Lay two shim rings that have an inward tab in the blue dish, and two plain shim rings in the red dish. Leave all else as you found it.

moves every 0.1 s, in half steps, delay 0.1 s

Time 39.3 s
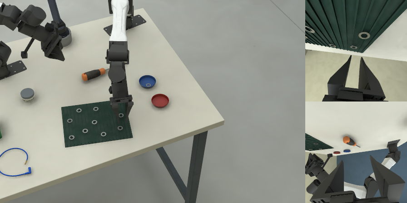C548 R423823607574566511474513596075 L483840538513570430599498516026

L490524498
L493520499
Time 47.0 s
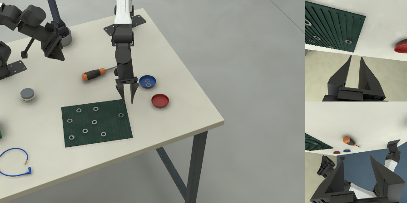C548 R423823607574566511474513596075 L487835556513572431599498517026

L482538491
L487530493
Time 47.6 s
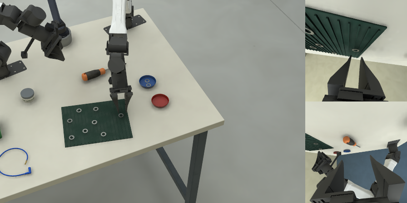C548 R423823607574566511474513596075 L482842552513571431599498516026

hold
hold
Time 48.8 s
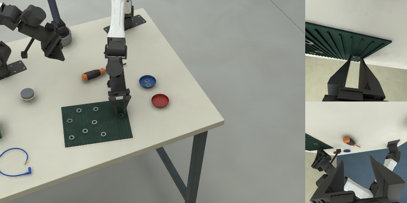C548 R423823607574566511474513596075 L481847552513571431599498517026

hold
hold
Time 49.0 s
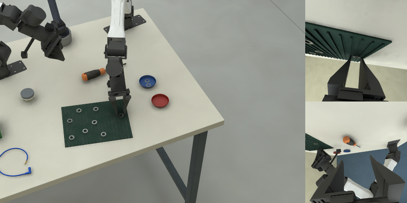C548 R423823607574566511474513596075 L481846552513571431599498517025

L499518503503500501497
hold
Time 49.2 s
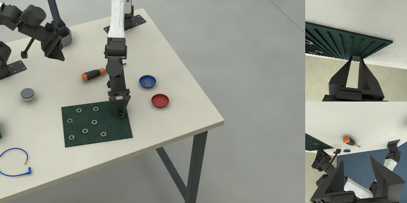C548 R423823607574566511474513596075 L481846552513571431599498517023

L495516503503500501497
hold
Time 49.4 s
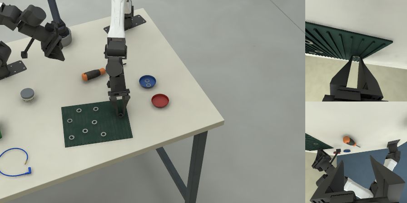C548 R423823607574566511474513596075 L481846552513571431599498517020

hold
L497518504503500501496
L497518504503500501509
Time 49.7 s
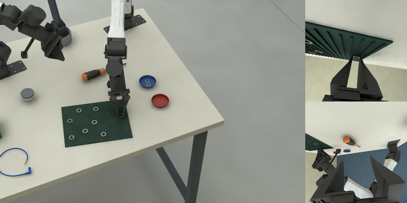C548 R423823607574566511474513596075 L481846552514571431598498517019

hold
hold
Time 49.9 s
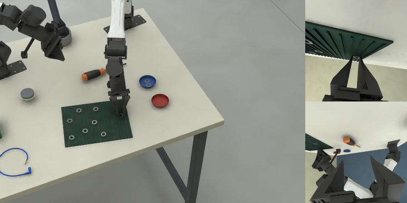C548 R423823607574566511474513596075 L481846552514570430598498517019

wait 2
L498504505
L500488504
L503466505
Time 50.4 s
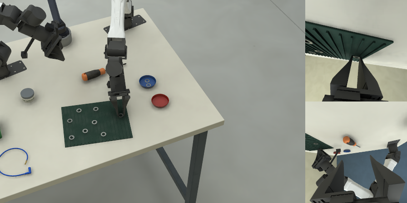C548 R423823607574566511474513596075 L482846552514571430598498517019

L514446506
L548440509498502501500
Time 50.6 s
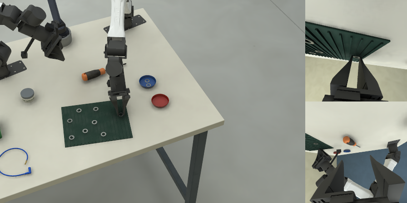C548 R423823607574566511474513596075 L482845553514572432598498517019

L583448516
L604464523498500501500
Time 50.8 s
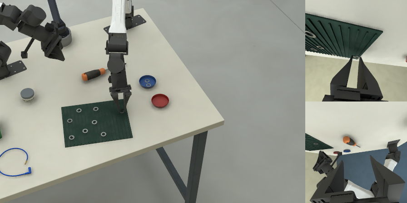C548 R423823607574566511474513596075 L485841554513573433599498517019

L604480532
L601492538
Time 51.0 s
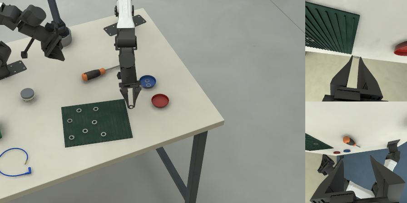C548 R423823607574566511474513596075 L495837556513572432599498517019

L594498543
L584504540500502500500
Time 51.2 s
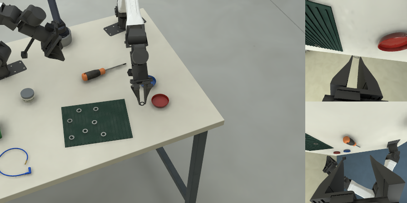C548 R423823607574566511474513596075 L505836559513572432599498517019

L572510535
L548516523
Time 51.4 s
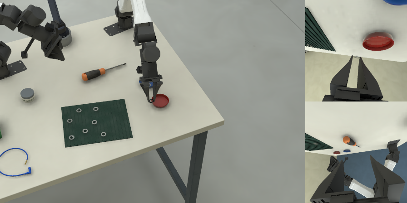C548 R423823607574566511474513596075 L513837563513573433599498517019

L530518514
L516510505
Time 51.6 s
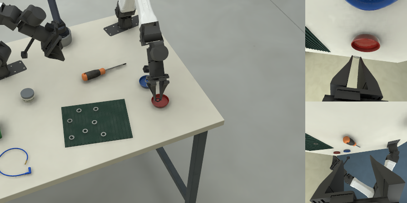C548 R423823607574566511474513596075 L518839566512573433599498516019

L507506501
hold
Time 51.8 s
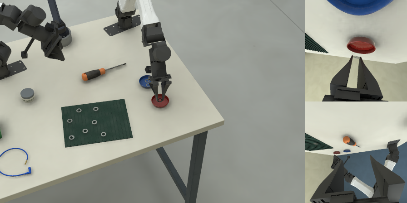C548 R423823607574566511474513596075 L520841567512573433599498516019

hold
hold
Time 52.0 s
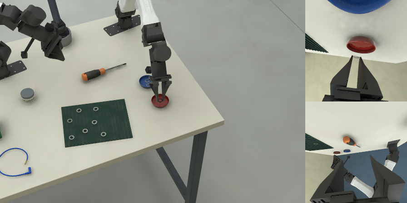C548 R423823607574566511474513596075 L520840566513572432599498516019

L505514506
L507522510
L507528510
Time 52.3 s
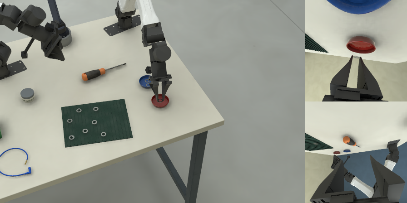C548 R423823607574566511474513596075 L520841567513572432599498516019

L505528504
L504526503
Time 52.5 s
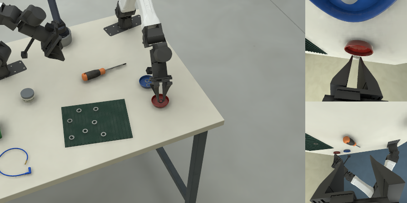C548 R423823607574566511474513596075 L521843568513572432599498516019

L501520502
L501514502
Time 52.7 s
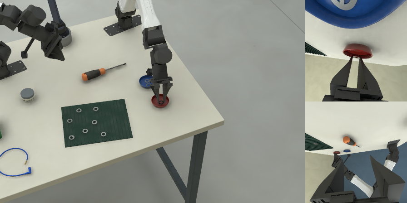C548 R423823607574566511474513596075 L521845568513572432599498516019

hold
hold
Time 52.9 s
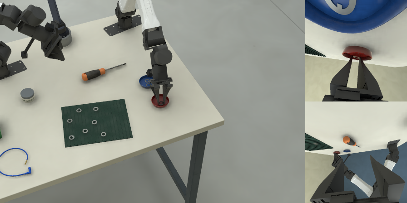C548 R423823607574566511474513596075 L521846568513572432599498516019

L501506502501502502510
L501508502501502502507
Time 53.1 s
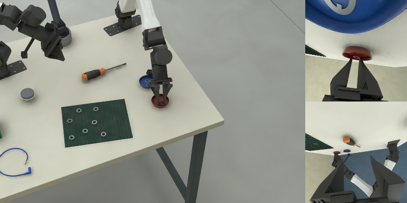C548 R423823607574566511474513596075 L521846568513572432599498516019

hold
L501506502
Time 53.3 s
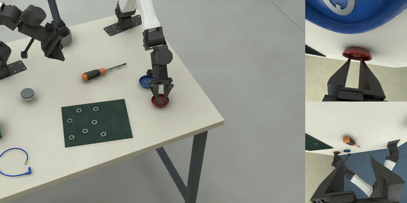C548 R423823607574566511474513596075 L521846568512572432599499516026

L501504502
L501492502
L501478502502500499500
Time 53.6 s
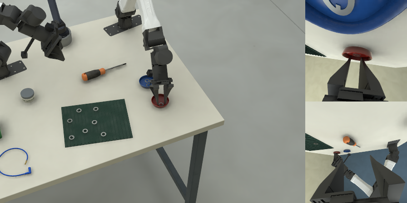C548 R423823607574566511474513596075 L521846568512572432599499516026

L496456500
L488436495
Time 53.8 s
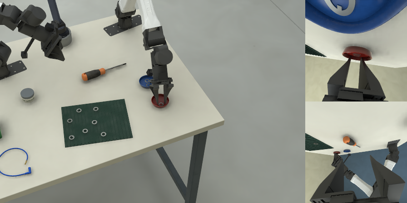C548 R423823607574566511474513596075 L520845568512573433599499516026

L456436480497500499500
L419452470498500501500
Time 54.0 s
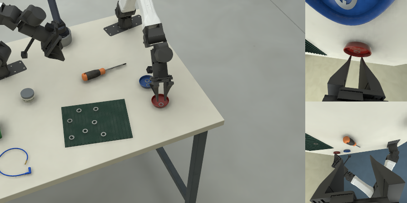C548 R423823607574566511474513596075 L520841568512574433599498516026

L396474468500500500500
L391482476
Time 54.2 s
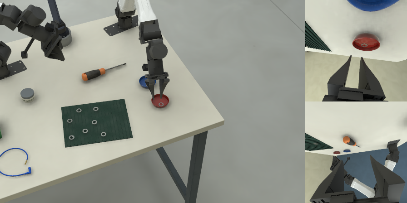C548 R423823607574566511474513596075 L513837565512573433599499516026

L392486479
L392490484500498500500
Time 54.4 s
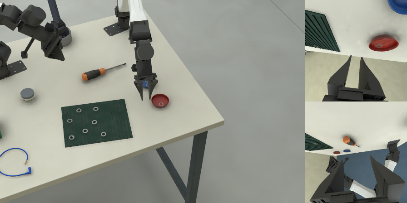C548 R423823607574566511474513596075 L502836563512574433599499516026

L393494488
L388500493
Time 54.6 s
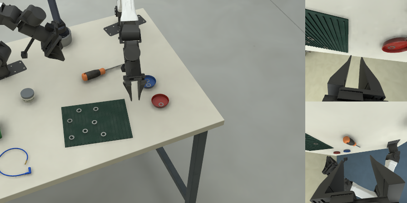C548 R423823607574566511474513596075 L492835561512574433599499516026

L388506497499500498500
L390510501
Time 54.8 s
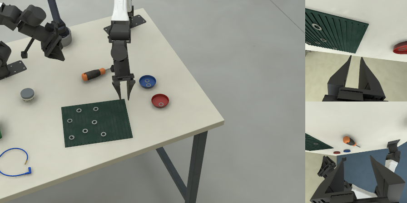C548 R423823607574566511474513596075 L482834560512573433599499517026

L401514504
L418520502498498501500
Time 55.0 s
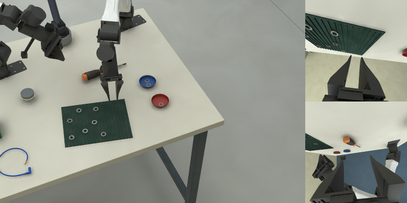C548 R423823607574566511474513596075 L471835560513573433599498516026

L442528501
L464536500
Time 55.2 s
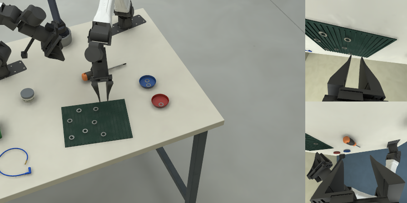C548 R423823607574566511474513596075 L463836561513573433599498517026

L480536501
L489534501
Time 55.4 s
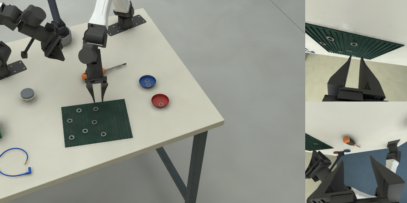C548 R423823607574566511474513596075 L459838560513572432599499517026

L491526500
L491520500
